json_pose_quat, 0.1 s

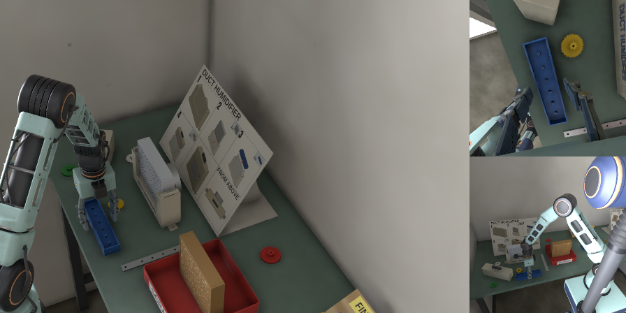R 327 341 45, 0 0 -100, 100 0 0, 67. Base. Camera 20 -939 1507, 35 63 -69, 89 -45 5
{"arm": {"position": [0.327, 0.341, 0.045], "rotation": [0.001, -0.706, -0.708, -0.001], "gripper": 0.067}, "base": [0.000, 0.000, 0.000]}

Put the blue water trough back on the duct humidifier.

{"arm": {"position": [0.327, 0.341, 0.026], "rotation": [0.001, -0.706, -0.708, -0.002]}}
